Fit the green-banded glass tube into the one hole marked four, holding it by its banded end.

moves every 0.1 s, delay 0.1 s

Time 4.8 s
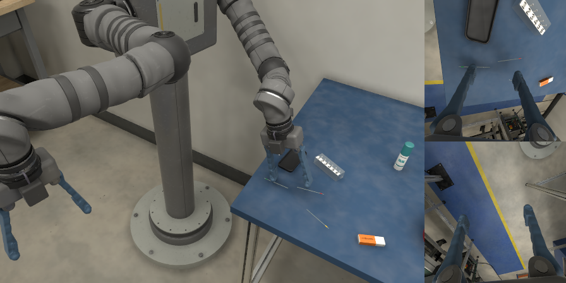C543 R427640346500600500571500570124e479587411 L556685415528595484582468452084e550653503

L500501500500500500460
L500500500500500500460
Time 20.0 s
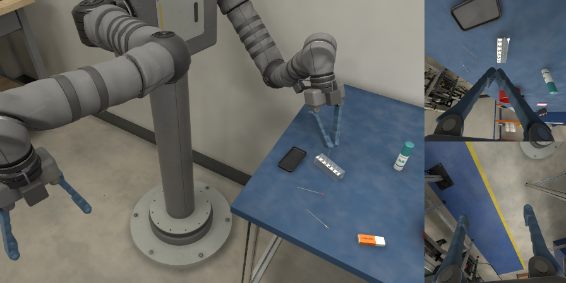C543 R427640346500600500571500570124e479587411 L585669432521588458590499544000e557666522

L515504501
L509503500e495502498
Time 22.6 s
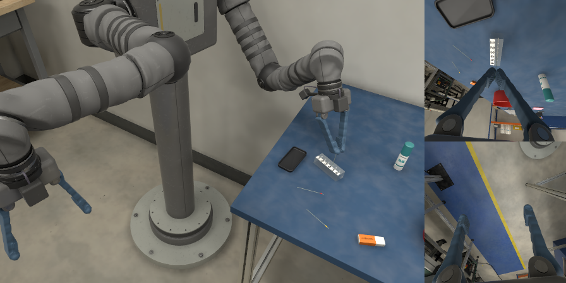C543 R427640346500600500571500570124e479587411 L590674433521588458589500546000e553668521

L500509500
L500510500
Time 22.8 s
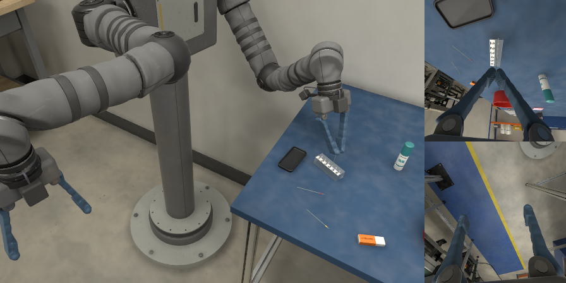C543 R427640346500600500571500570124e479587411 L590675433521588458589500546000e552669521

L500508500
L500507500
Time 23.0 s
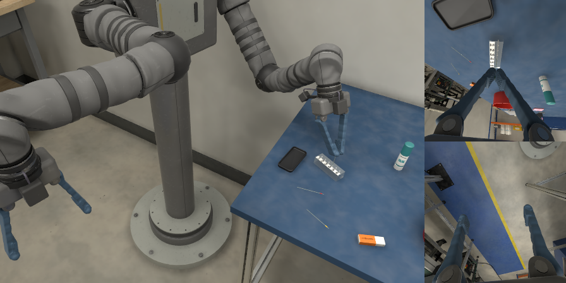C543 R427640346500600500571500570124e479587411 L590677433521588458589500546000e551670521

L500505500e490503497
L500504500e489503495
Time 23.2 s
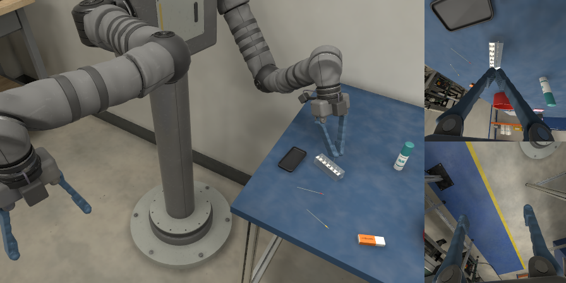C543 R427640346500600500571500570124e479587411 L590678433521588458589500546000e550670521

Le490502495
hold
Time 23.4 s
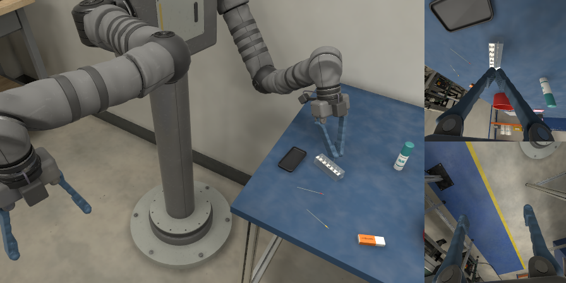C543 R427640346500600500571500570124e479587411 L590678433521588458589500546000e549671521

hold
hold
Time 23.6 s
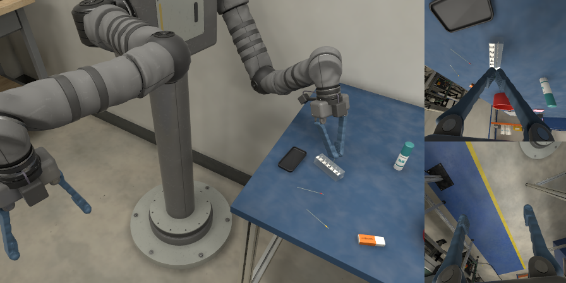C543 R427640346500600500571500570124e479587411 L590678433521588458589500546000e547671520

L500501500500500500524
hold
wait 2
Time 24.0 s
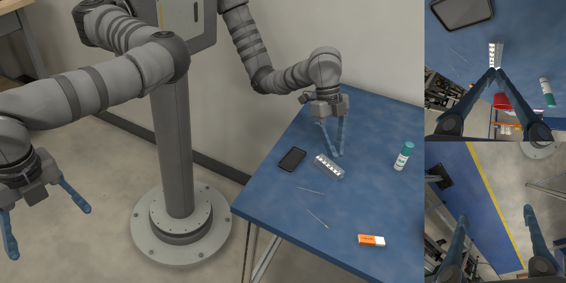C543 R427640346500600500571500570124e479587411 L590678433522588458589500546000e547671520

hold
hold
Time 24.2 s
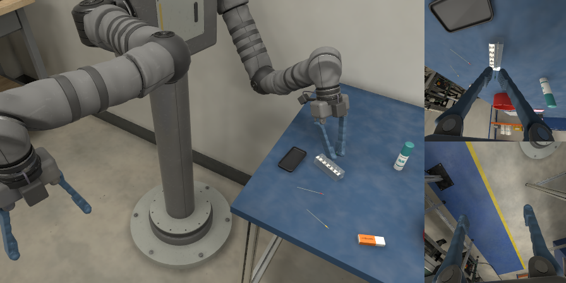C543 R427640346500600500571500570124e479587411 L590678433521588458589500546030e547671520

L500498501
L499491502
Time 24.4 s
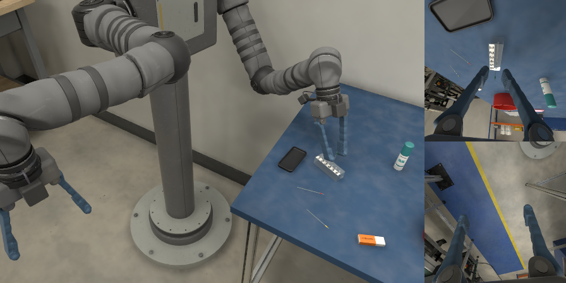C543 R427640346500600500571500570124e479587411 L589678433521588458589500546030e547671520

L498481505
L496467508
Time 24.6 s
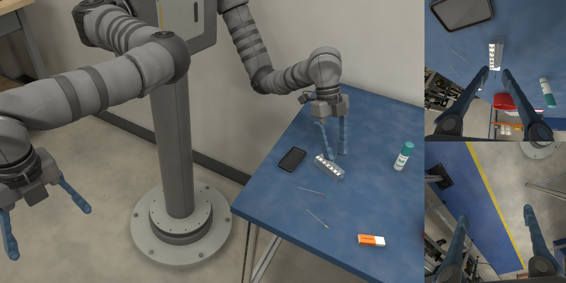C543 R427640346500600500571500570124e479587411 L589678433521588458589500546030e547671520

L494456511e535479503
L493448513e544472504
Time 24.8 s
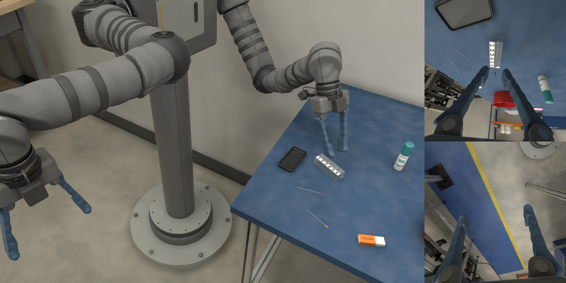C543 R427640346500600500571500570124e479587411 L589674434522588458589500546030e550670520

L493447514e548467505
L494453512
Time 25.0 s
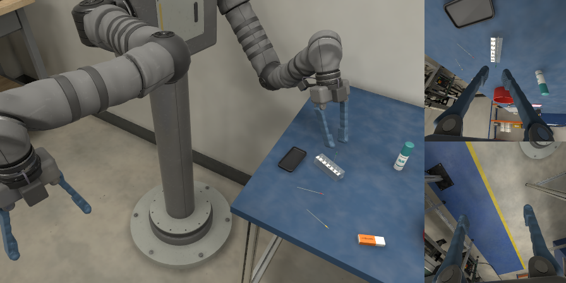C543 R427640346500600500571500570124e478587411 L588664436522588458589500546030e560664521

L495463509
L497477506
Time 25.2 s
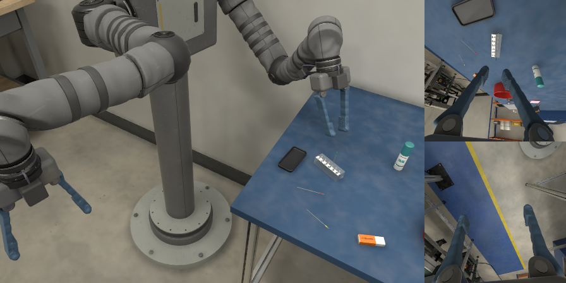C543 R427640346500600500571500570124e478587411 L587658438522588458589500546030e563661522

hold
hold
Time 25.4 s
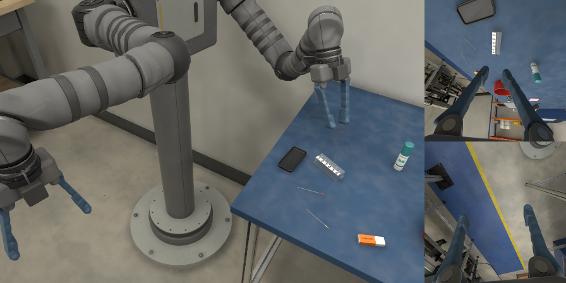C543 R427640346500600500571500570124e478587411 L586653439522588458589500546030e567657522

hold
hold
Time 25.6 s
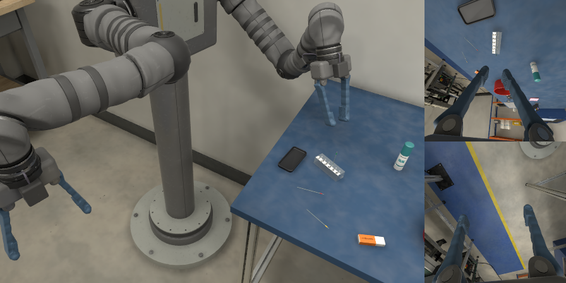C543 R427640346500600500571500570124e478587411 L586652439522588458589500546030e568657522

hold
hold
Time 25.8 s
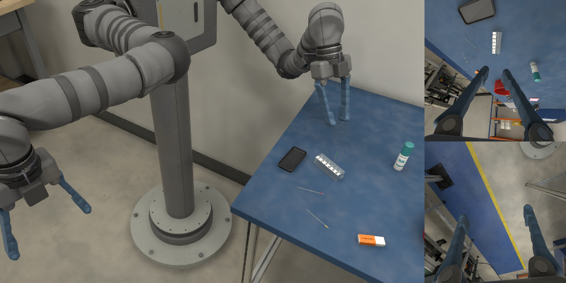C543 R427640346500600500571500570124e479587411 L586652439522588458589500546030e568656522

hold
hold
